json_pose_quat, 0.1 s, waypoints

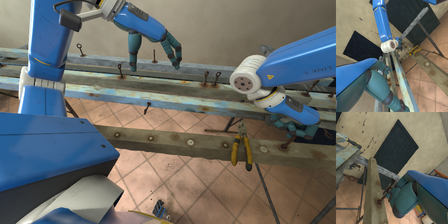R 475 -164 1195, 4 -34 -94, -16 -93 33, 0, tips 21 44 80, 17 47 124, 6 44 74. L 401 231 1341, 19 1 -98, -50 86 -9, 96, tips 15 13 123, 21 -106 124, 4 -107 125. Camera 126 42 1508, 61 33 -72, 48 -88 0
{"right": {"position": [0.475, -0.164, 1.195], "rotation": [0.172, 0.982, -0.076, 0.032], "gripper": 0.000, "thumb": [0.021, 0.044, 0.080], "index": [0.017, 0.047, 0.124], "middle": [0.006, 0.044, 0.074]}, "left": {"position": [0.401, 0.231, 1.341], "rotation": [0.095, -0.260, 0.961, -0.020], "gripper": 0.096, "thumb": [0.015, 0.013, 0.123], "index": [0.021, -0.106, 0.124], "middle": [0.004, -0.107, 0.125]}}

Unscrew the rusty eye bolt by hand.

{"right": {"position": [0.461, -0.176, 1.195], "rotation": [0.171, 0.982, -0.078, 0.032], "index": [0.016, 0.052, 0.125], "middle": [0.006, 0.043, 0.074]}, "left": {"position": [0.399, 0.229, 1.342], "rotation": [0.096, -0.260, 0.961, -0.019], "thumb": [0.015, 0.012, 0.122], "index": [0.021, -0.105, 0.124]}}
